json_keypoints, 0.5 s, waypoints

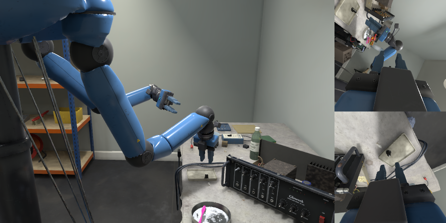R 581 -222 854, 23 10 -97, -26 96 4, 28. L 606 3 1038, -17 -97 -17, 27 -21 94, 34. Base. Camera -277 -909 1393, 65 71 -28, 74 -67 0
{"right": {"points": [553.4, -233.7, 970.5, 587.1, -244.6, 853.4, 574.7, -198.4, 855.3]}, "left": {"points": [626.0, 119.1, 1057.9, 613.3, -3.1, 1063.1, 598.8, 8.3, 1012.1]}, "base": [0.0, 0.0, 0.000]}

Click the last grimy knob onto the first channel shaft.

{"right": {"points": [588.9, -216.8, 937.4, 594.5, -239.9, 817.3, 582.9, -193.3, 817.5]}, "left": {"points": [626.1, 119.2, 1057.9, 613.3, -3.1, 1063.1, 598.9, 8.3, 1012.1]}, "base": [-0.1, 0.1, 0.000]}
